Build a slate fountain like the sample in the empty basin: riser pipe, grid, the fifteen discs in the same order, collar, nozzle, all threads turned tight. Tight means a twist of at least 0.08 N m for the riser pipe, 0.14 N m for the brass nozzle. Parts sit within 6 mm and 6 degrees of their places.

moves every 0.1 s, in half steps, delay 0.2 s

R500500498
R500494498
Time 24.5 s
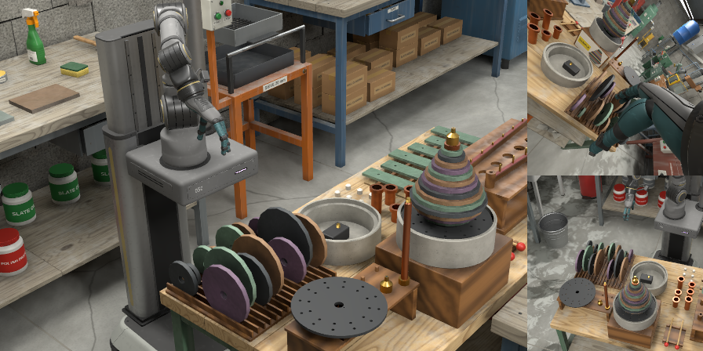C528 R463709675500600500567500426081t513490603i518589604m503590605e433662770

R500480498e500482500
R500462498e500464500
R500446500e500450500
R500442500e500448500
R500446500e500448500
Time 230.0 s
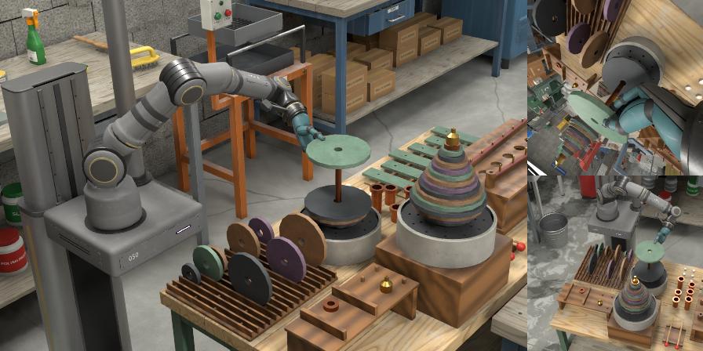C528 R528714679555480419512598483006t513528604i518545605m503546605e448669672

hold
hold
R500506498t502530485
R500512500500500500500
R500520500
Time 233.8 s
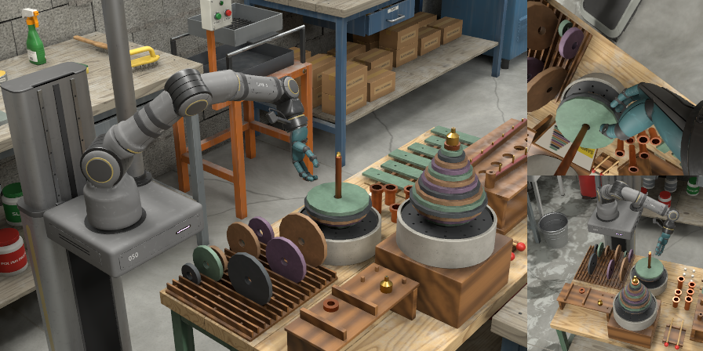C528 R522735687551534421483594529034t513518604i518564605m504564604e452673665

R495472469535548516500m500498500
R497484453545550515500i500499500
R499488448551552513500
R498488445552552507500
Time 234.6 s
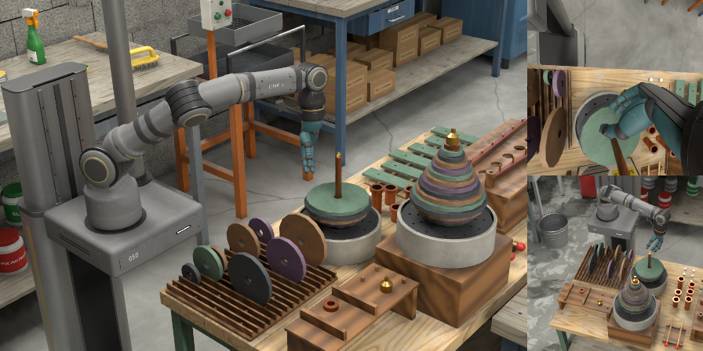C528 R519728676499573432502568573030t513518604i518561605m503560605e453676656

R488488418551552489500e440490403
R485488408550550485500
R484488398548550481500
R481488391547550477500
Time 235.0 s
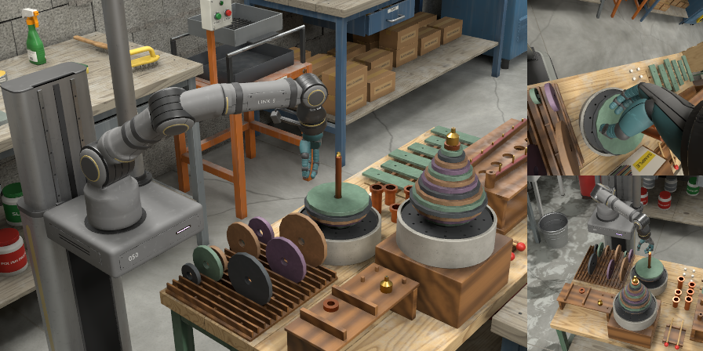C528 R518727664487591461530541586030t513518604i518561605m503560605e445673640

R481490393543548474500
R481508408535542475500
R486530426526532481500
R491546455515520488500
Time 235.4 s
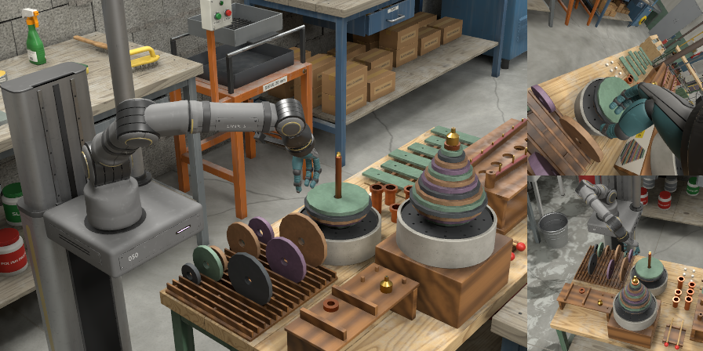C528 R515726648493599491558512580030t513518604i518561605m503560605e429672625

R496552477
R499538492502504498500
hold
hold
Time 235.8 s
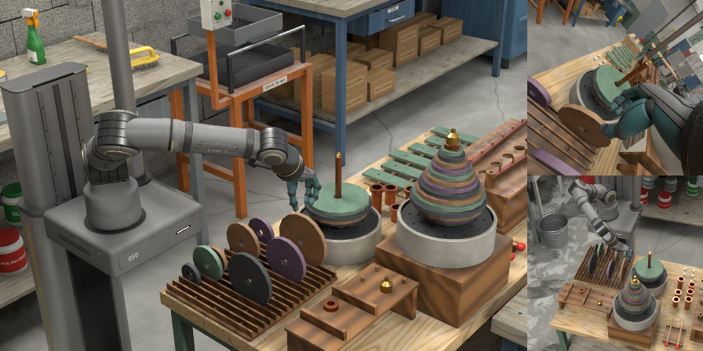C528 R514733640500600501568500573030t513518604i518561605m503560605e421675618

R498500500
hold
R498502500t500502500i500497500m500498500
R500518500t500504500i500495500m500496500
R500536500m500496500
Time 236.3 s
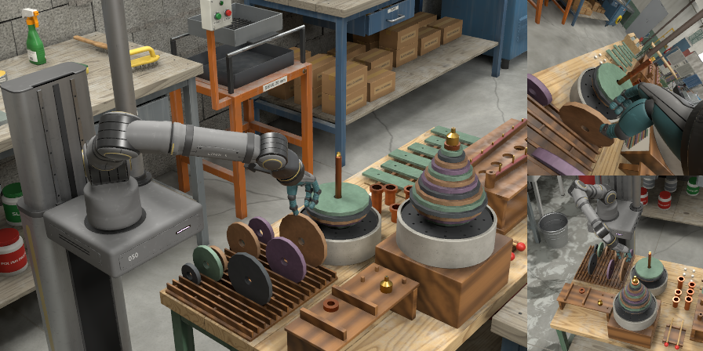C528 R514735640500600501568500573030t513518604i518561605m503560605e421676617

R500546500t500504500i500495500m500496500
R500544500t500504500i500495500m500496500
R500530500i500495500m500496500
Rt500504500i500495500m500496500
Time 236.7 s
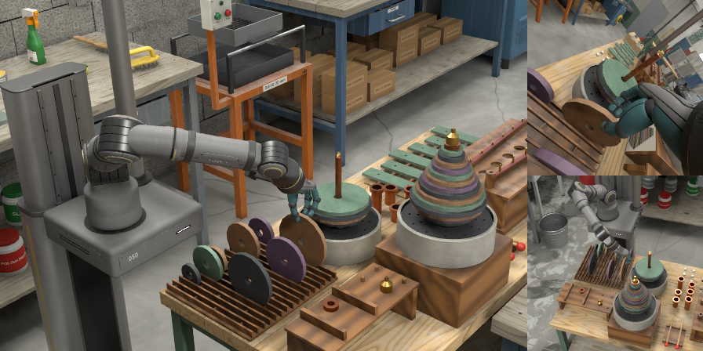C528 R514741640500600501568500573021t513522604i518555605m503556605e421677616

Rt500504500i500495500m500496500
Rt500504500i500495500m500496500
Rt499504500i500495500m500495500
Rt500499500i500499500m500495500
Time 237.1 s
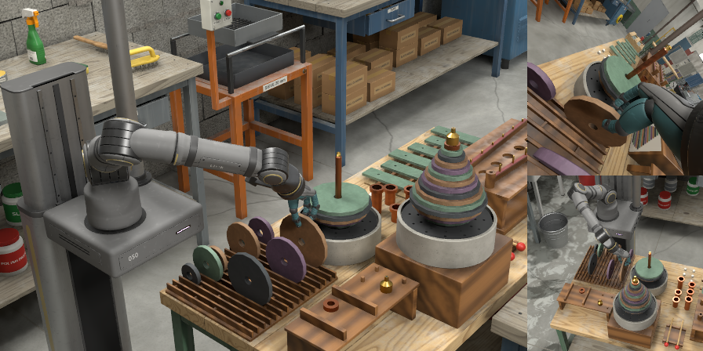C528 R514744641500600501568500573011t513526604i518549606m503551605e422679616

Rm500495500
Rt500507498i499495498m500499499
Rt501519494i499488496m500497498
Rt503527489i499483492m501495496
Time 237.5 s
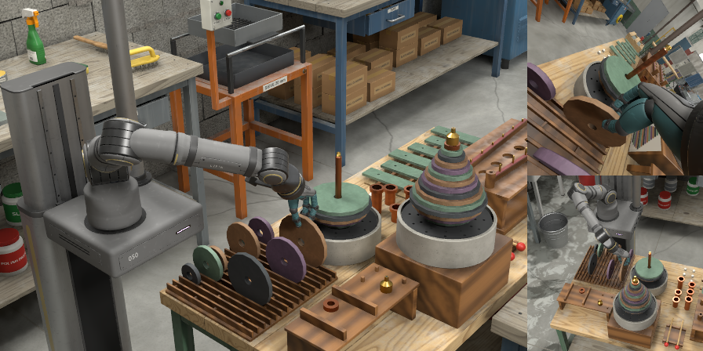C528 R514744640500600501568500573009t513525605i518547606m503546606e422679616

Rt503528488i499481491m501492496
R498496498
R500482498
R500464500498498500500i500481491
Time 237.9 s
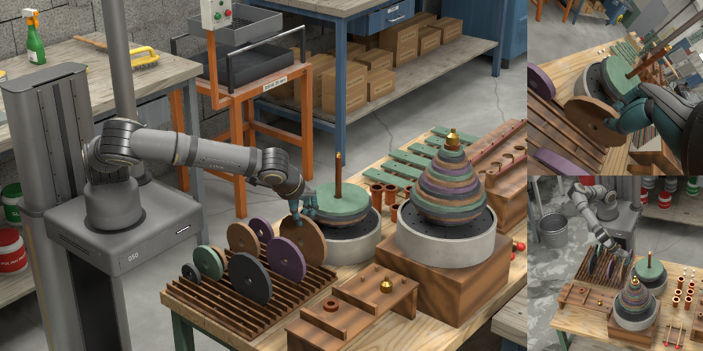C528 R514744640500600501568500573005t512529604i516546605m504547605e422679616

R505446509491492507500
R506438519482482514500
R513434531471472523500
R516430540463464526500
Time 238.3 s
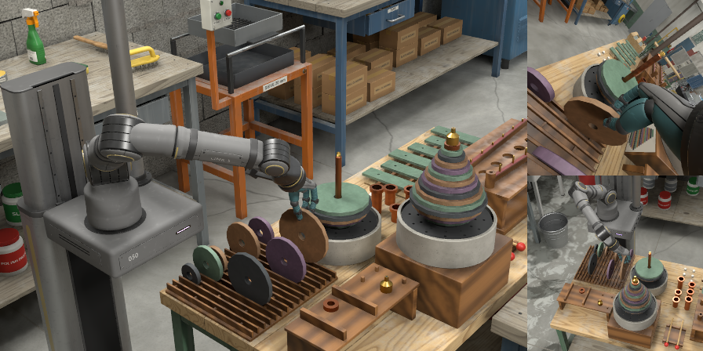C528 R514738641498600498566503575005t512529604i518546606m504547605e422677617

R519428546457460528500
R517428548453458527500
R515432548449458525500
R515436548448458521500
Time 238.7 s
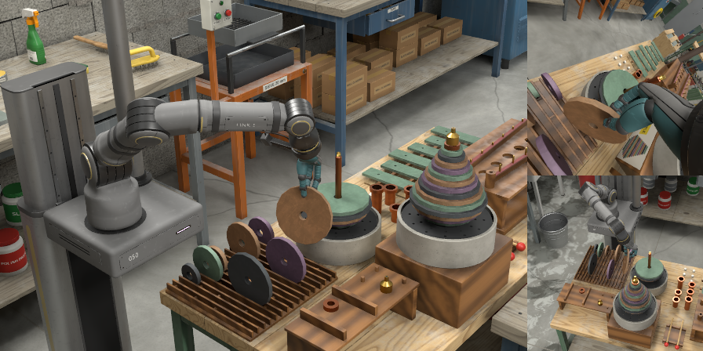C528 R517727647485595474546530584005t512528604i518546606m504547605e434673628

R513442548446458517500
R513448548444458514500
R511456547443458510500
R511462547443458506500
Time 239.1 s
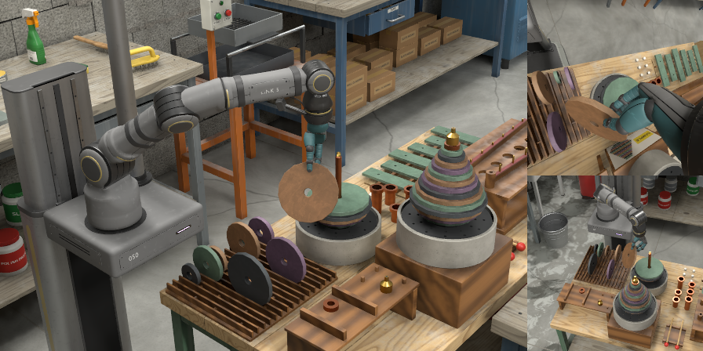C528 R520716654485580442520559578006t512528605i518546606m504547605e447674644

R509470545443458502500
R510476543444458500500
R508484543444456496500
R508490541443456492500t505527487e492488535
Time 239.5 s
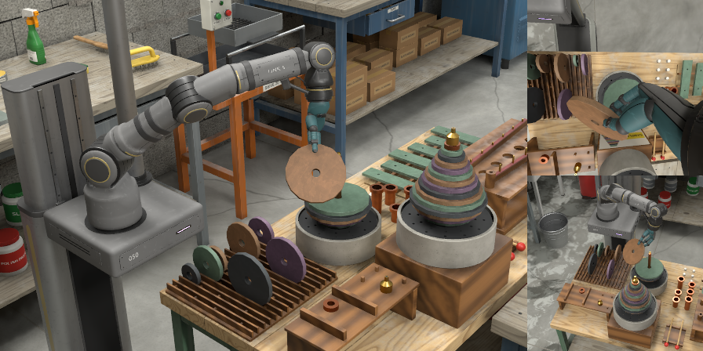C528 R522709662501556417500583556006t512528605i518546606m504547605e452675659

R508496541445456488500e487484527
R508500539445458484500
R510502539448458482500
R508502537448458479500
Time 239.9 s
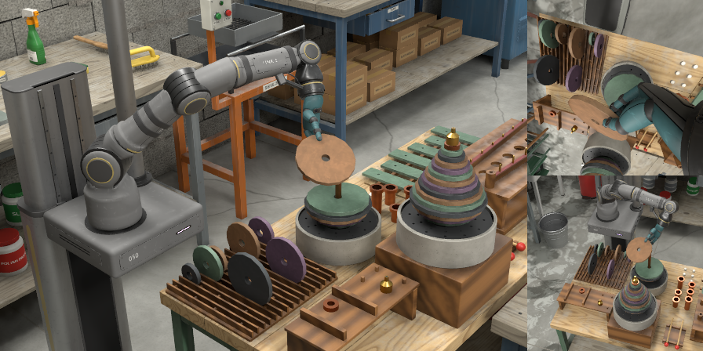C528 R525707669526525407493597524006t513528605i518546606m504547605e451672666

R509502533454462479500
R505504527462468480500
R504514519473476485500
R501522510483484488500
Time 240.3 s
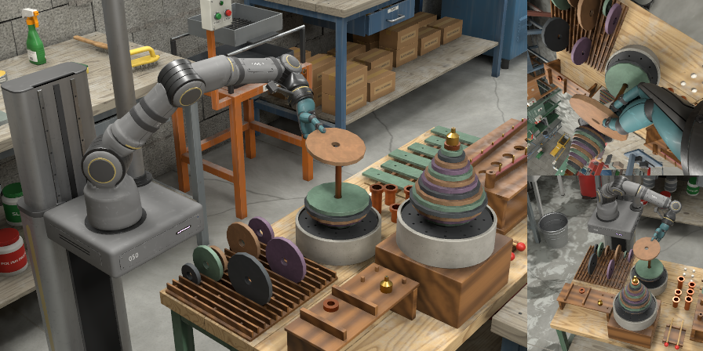C528 R528707676549493413503600494006t513528605i518546606m504547604e448669669

R502518502
R500508500
hold
R498498498
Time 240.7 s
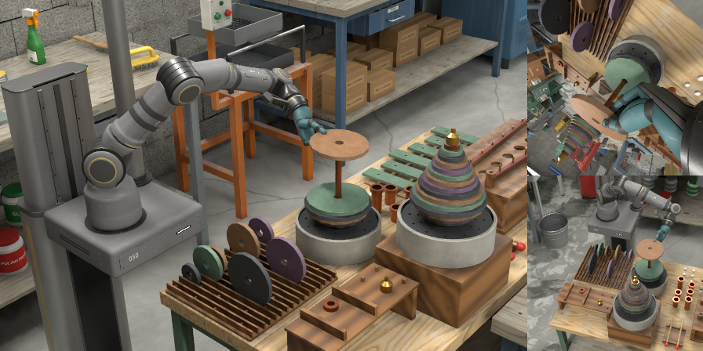C528 R529709678556481419510598485006t513528605i518546606m504547604e447668671

hold
R498500498
R498510498496500498500
R496524498
R496530498496500498500
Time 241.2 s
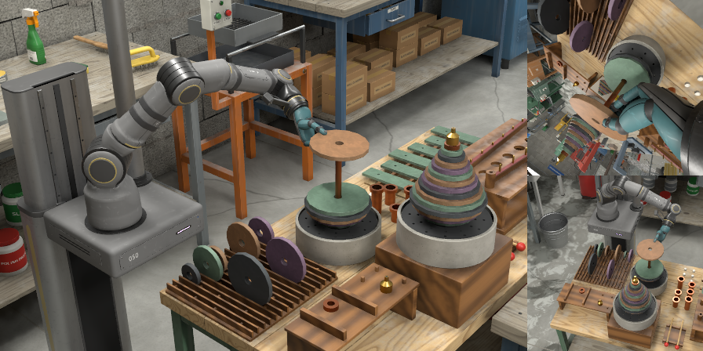C528 R529710678556482419510598485006t513528605i518546606m504547604e447668671

R496530498
R498526498
R498524498500500500500
R498526498502500502500
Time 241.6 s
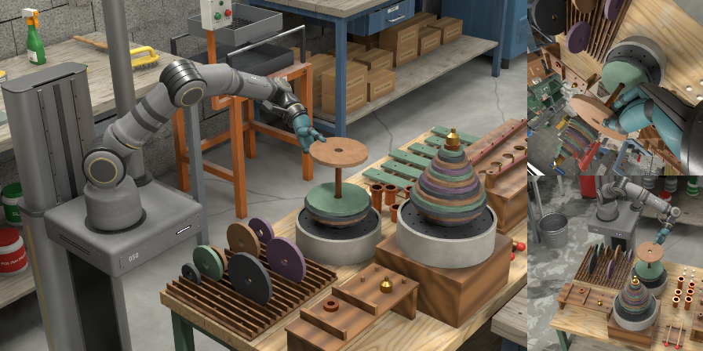C528 R528715678556480420511598483006t513528605i518546606m504547604e449670671

R498532498506500503500
R498546498511502507500e517518490
R500560498517502512500
R500566496521500514500
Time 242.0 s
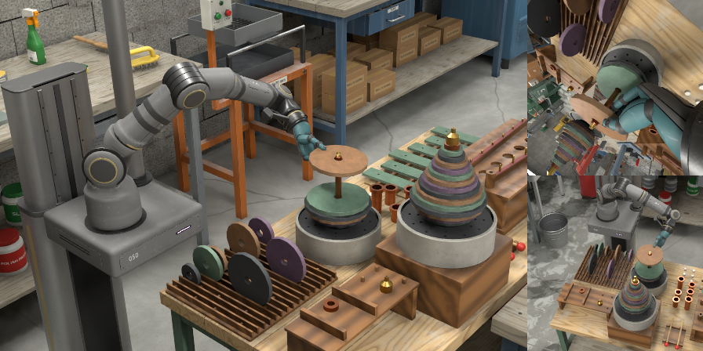C528 R528721678556483419510599486006t513528605i518546606m504547604e450671671

R500560496522500516500
R498540496526500519500
R498522498530500521500
R500510498534500524500t503528487m500494497
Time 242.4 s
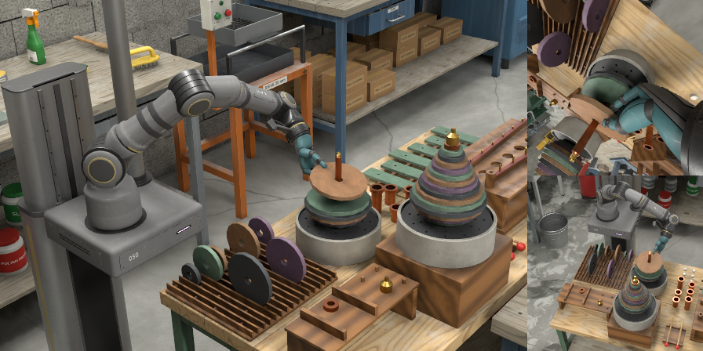C528 R528733678557499418500600498006t513528605i518546606m504547604e453675669

R500506498534500524500
R500504498528500519500
R500502498523500514500
hold
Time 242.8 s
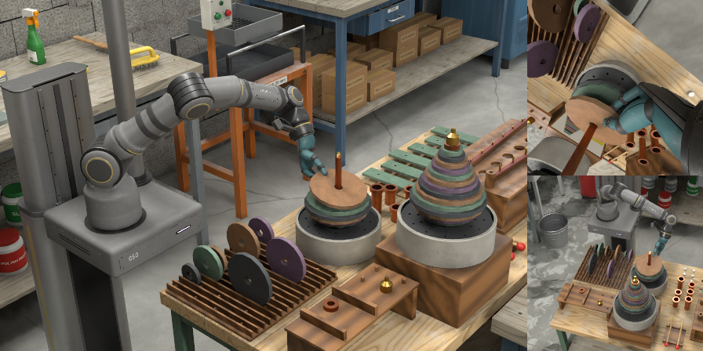C528 R528736678555523420486597518005t513529604i518546606m504547605e453675664

hold
Rt503525488i498479489m500492496
hold
hold
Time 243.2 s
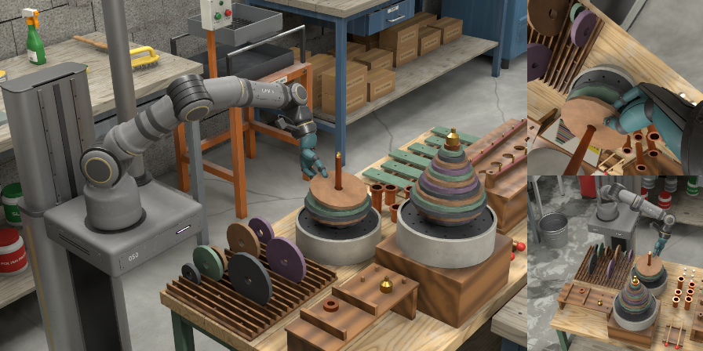C528 R528737678554531422481595525005t514530604i518547606m504548605e453675662

R498498498502500502500t501513495i499489495m500496498
Rt500499500i499500500m501500500
R498496498i500501500m500501500
Rt500498500i500501500m500501500
R498494500t500498500i500501499m500501499
R496494502t500497500i500501499m500502499
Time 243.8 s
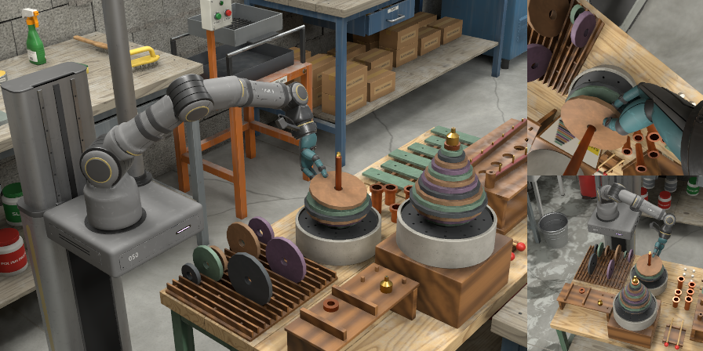C528 R528737678553533422480595526009t513529604i518550607m504550606e453675662

R491492511t500492500i500509498m500508499
R482490520t500490500i499512498m500511499
R477490528t499493500i499511498m499511499
R477488530t499496501m499507499
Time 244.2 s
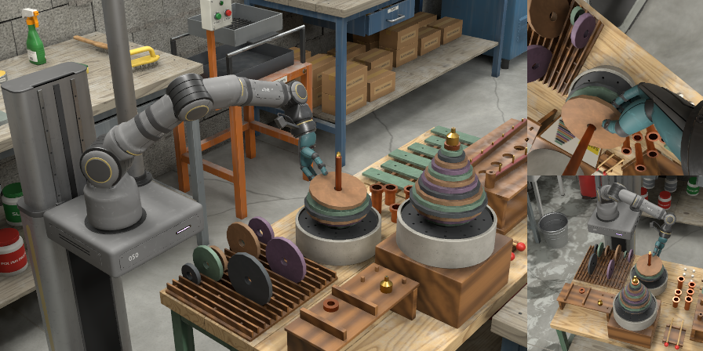C528 R528736679553533422480595526021t513524604i518557605m504557605e453674662

R479482530500506500500
R479472524502514500500i500498501m500497500
R477460508506526503500i500496501m500496501
R473454485514538505500m500496501e497498494
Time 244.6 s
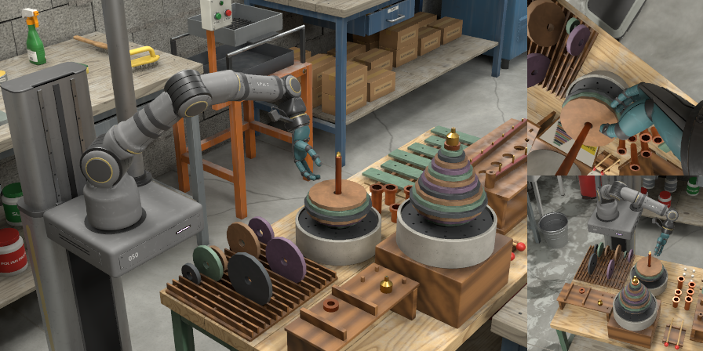C528 R524733685552532421481595526035t513518605i517565604m503566604e452673664

R465464446527546511500
R459478409539550514500m500498500
R454490383547550515500
R450494376549550511500
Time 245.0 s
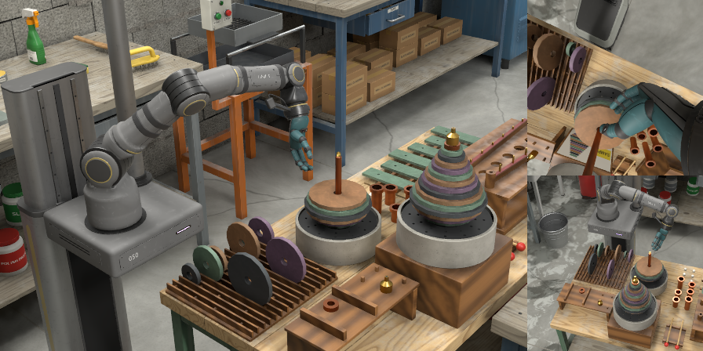C528 R518727681532543415485590540031t512518605i517561605m503562605e451672663

R448494376552552507500
R448494376552552503500e427480406
R449496374552552499500
R447496372553550495500
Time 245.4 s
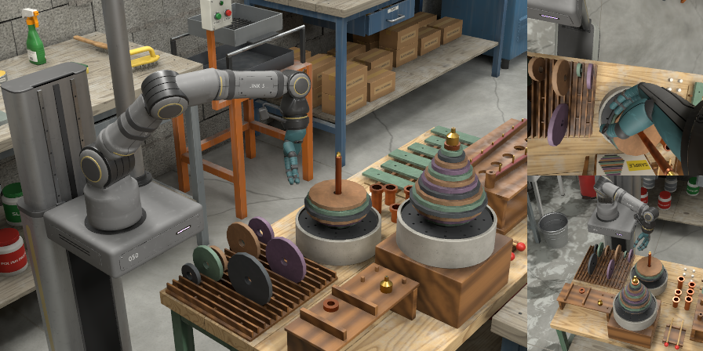C528 R509727660504568427496573568031t512518605i517561605m503561605e441667647

R445496370551552491500
R443496369550552487500
R443498369550552483500
R443500371548550481500e402522438
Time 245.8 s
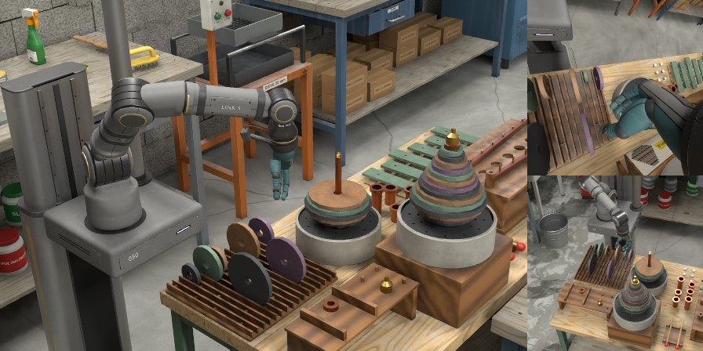C528 R499727639488588454522548585031t512518605i517561605m503560605e426664632

R443500373545550476500e401530442
R444502380541548474500
R450518398533542477500
R462538422526532481500
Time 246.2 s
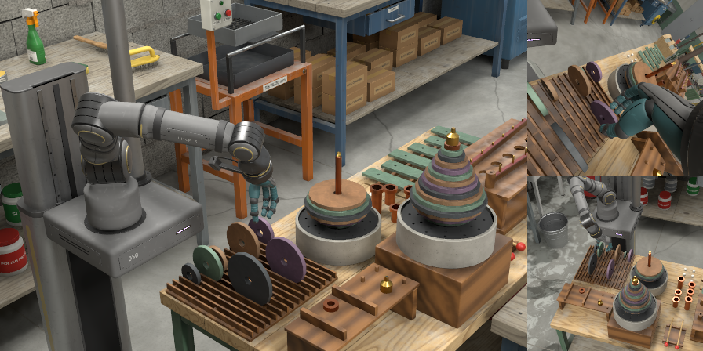C528 R489728618490598485552518583031t512518605i517561605m503560605e409667622

R477552453
R488554477507508495500
R497538494
R500518500500502500500
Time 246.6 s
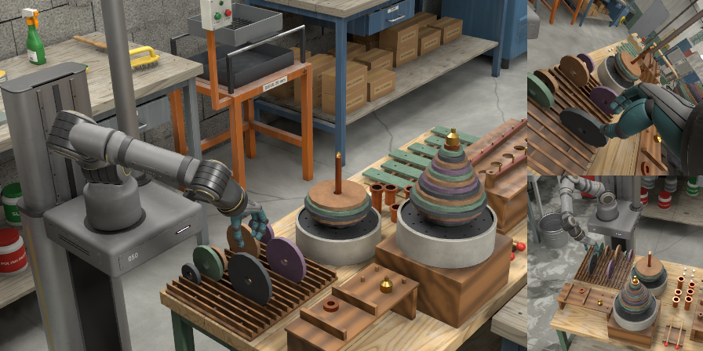C528 R483734606500600500567500574031t512518605i517561605m503560605e398674615

hold
R500500500
hold
hold
hold
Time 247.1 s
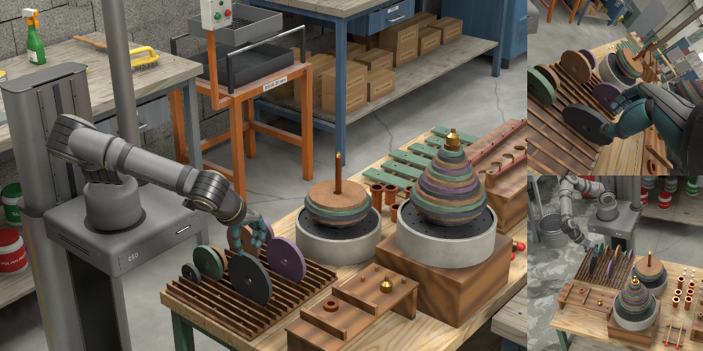C528 R483738605500600500568500573031t512518605i517561605m503560605e397675614

R500500500
R502500500
hold
hold
R500500500
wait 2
R500518500t500506499i500496500m500495500
R500536500
R500548500t500506500m500495500
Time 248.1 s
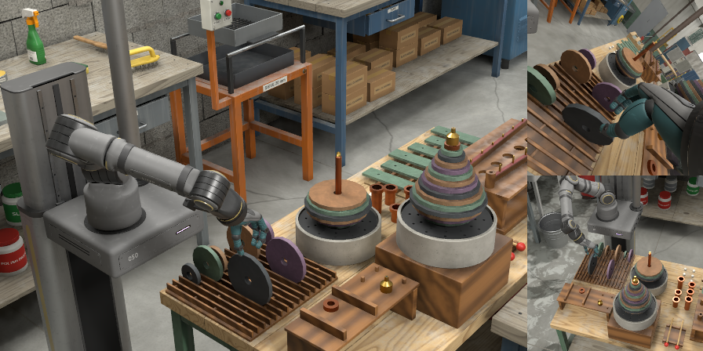C528 R483738606500600500568500573030t512518605i517561605m503560605e397675614

R500546500i500496500m500495500
R500532500t500503500m500495500
Rt500504500i500496500m500495500
Rt500505500i500496500m500495500
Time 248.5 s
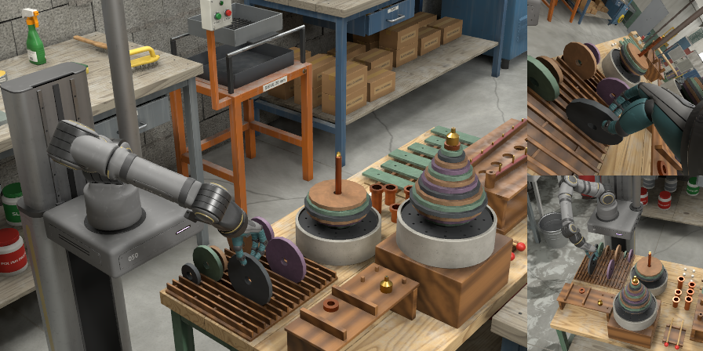C528 R483746606500600500568500573018t513524605i517556605m503554605e398678612

Ri500496500m500495500
Rt500505500i500496500m500495500
Rt500500499i501496501m500500499
Rt500500499i501496500m500500499
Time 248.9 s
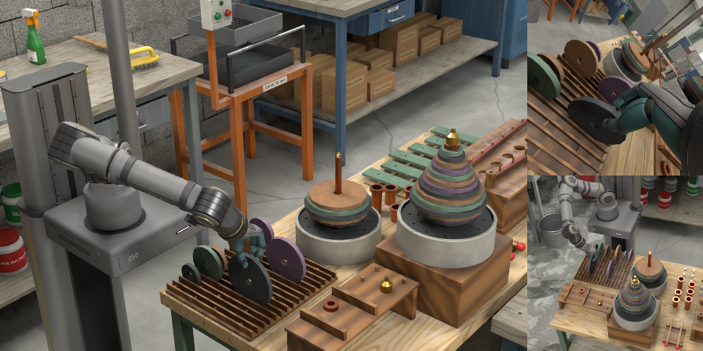C528 R483747606500600500568500573010t513528605i517551605m503549606e398678612

Ri500495500
hold
Rt501511497i499494498m500497499
Rt502520493i499490495m501494497
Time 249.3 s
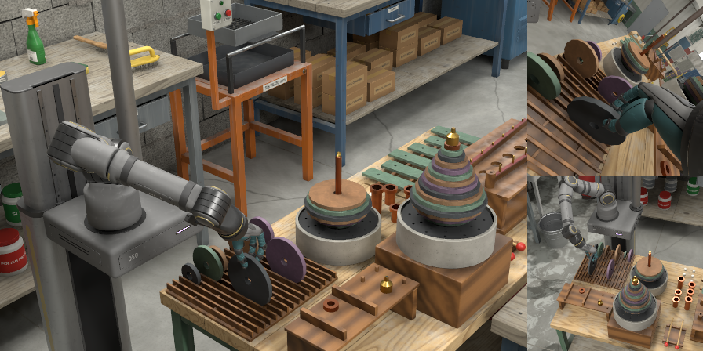C528 R483747606500600500568500573009t513526604i518548606m503549605e398678612

R500496498t503525490i499486493m501493497
R500480500
R502462502498498500500m500493497
R507450511491492507500t502522491
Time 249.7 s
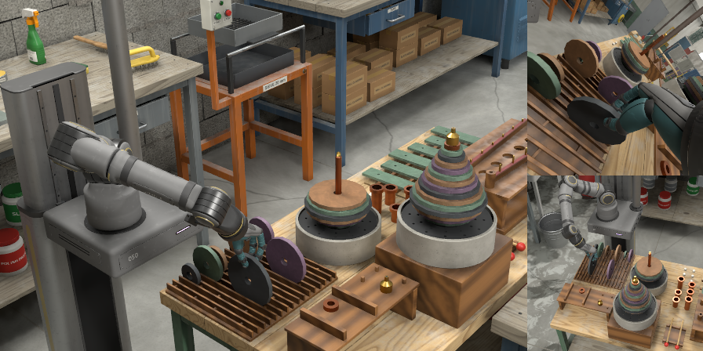C528 R483747606500600500568500573006t513529604i517547605m504548605e398678612

R516444524482482514500
R526444539471472523500
R533444550463464528500
R534446556457460528500
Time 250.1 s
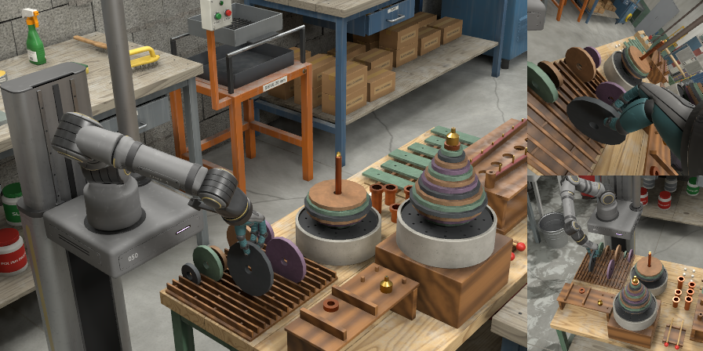C528 R485739608495600494563508577006t513529604i517547605m503548605e400674614

R536446560453458527500
R534448560449458523500
R534448560448458521500
R534448560448458517500
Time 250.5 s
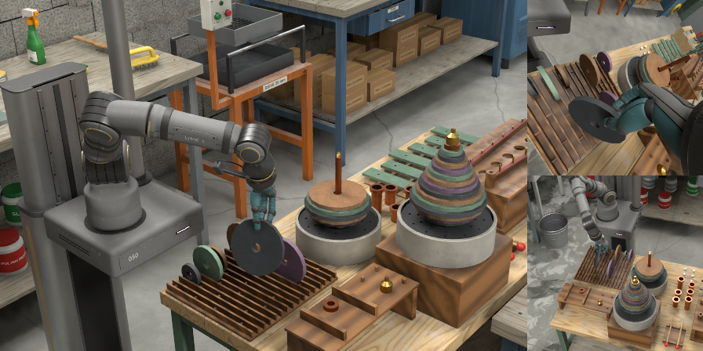C528 R491730617483592465539538584006t513529604i517547605m503548605e413667623

R532450562446458515500
R533452566445458510500
R537456570445458506500
R541462575443458502500
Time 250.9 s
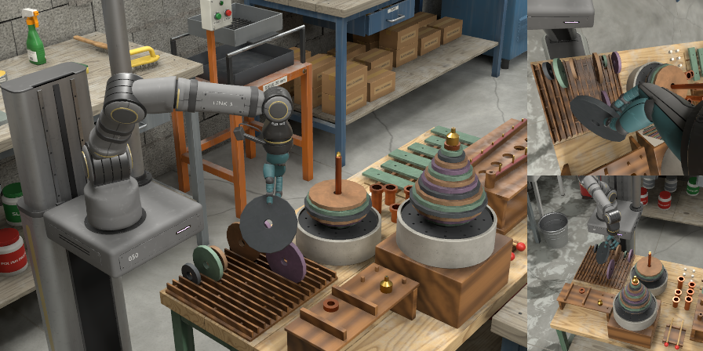C528 R497721626488574434513567573006t513529604i517547605m503548605e423662633

R544466581444456500500e541498552
R549472588444456496500
R553476594445456492500
R558480601447458488500
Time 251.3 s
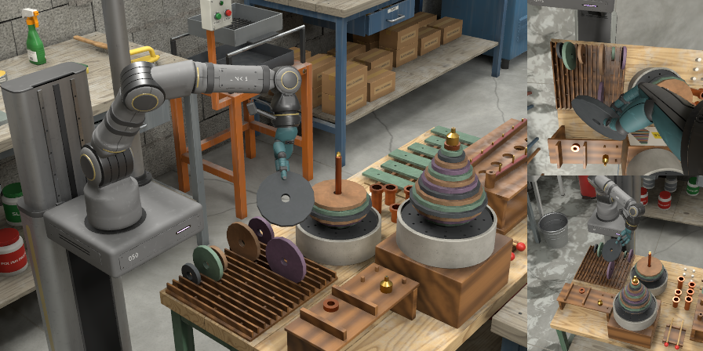C528 R505713639507548412496588548006t512529604i517547605m503547605e430660644

R562484605447458484500
R563488607450458481500
R563490607450458479500
R558490599456462477500e544534559
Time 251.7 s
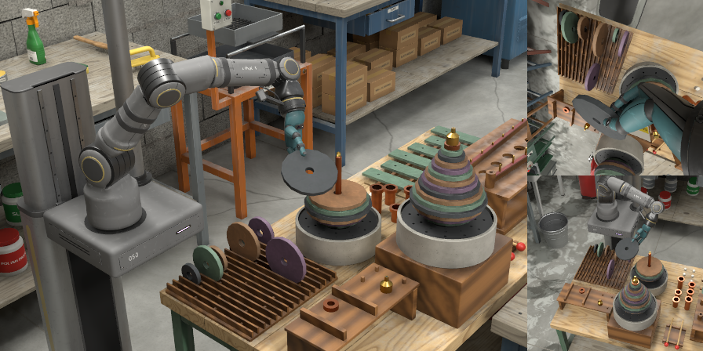C528 R516709656532517407494599516006t512529604i517547605m503547605e439663654

R551494586462466478500
R536506560474476483500
R522516536483484488500
R510516515
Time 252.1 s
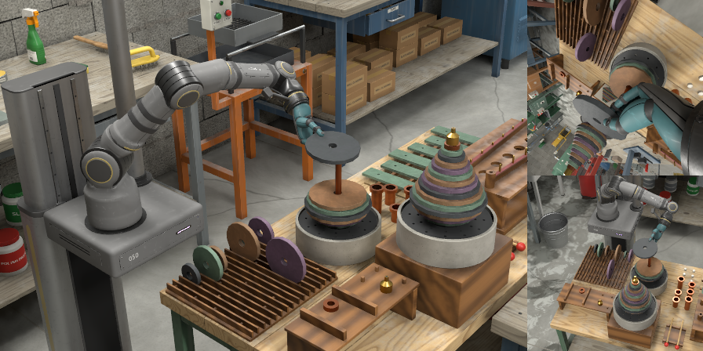C528 R527707674552488416506599490006t512528604i517547605m503547604e447668665

hold
hold
hold
R498498496498500500500
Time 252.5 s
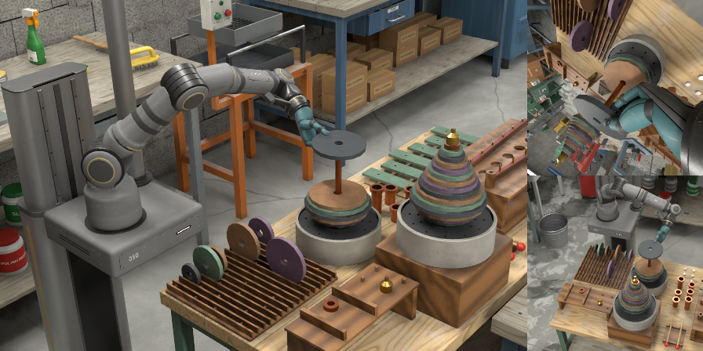C528 R529710677556482419510598486006t512528604i517547605m503547604e450671668

hold
R498504496496500498500
R498516496496500496500
R500526496494500495500
R500530498496500498500
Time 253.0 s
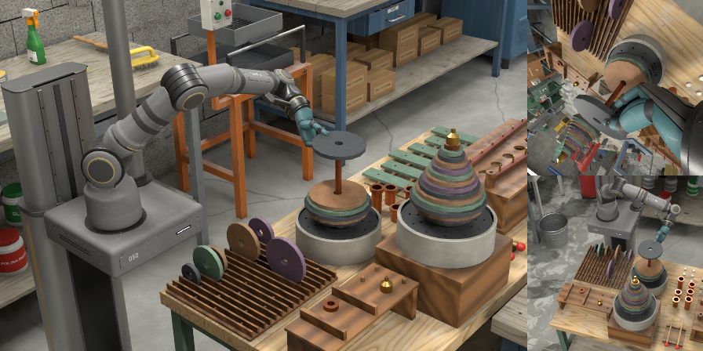C528 R529710677556482419510598485006t512528604i517547605m503547604e450671668

R498530498498500500500
R498526498
R498524498504500502500
R498526498506500503500
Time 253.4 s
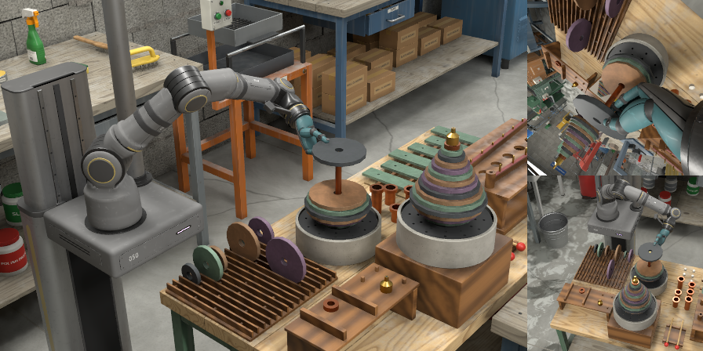C528 R530715677556479420511598483006t512528604i517547605m503547604e451673668

R498536498511500507500
R498550498517500512500
R498556498522500516500e514518479
R498552498526500517500
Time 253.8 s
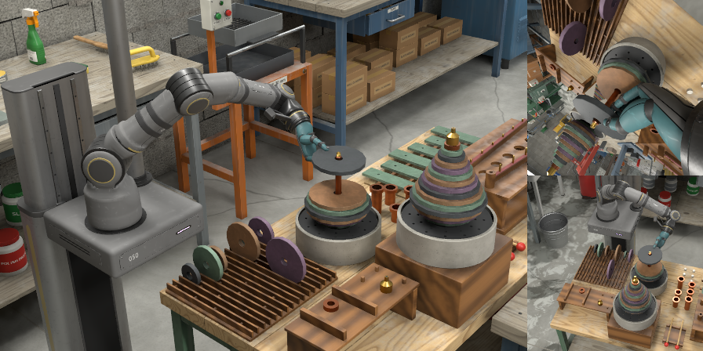C528 R529721677556483419509599486006t512528604i517547605m503547604e452674668

R500538496528500519500
R500522496532500521500
R500512498534500524500
R498506498536500524500
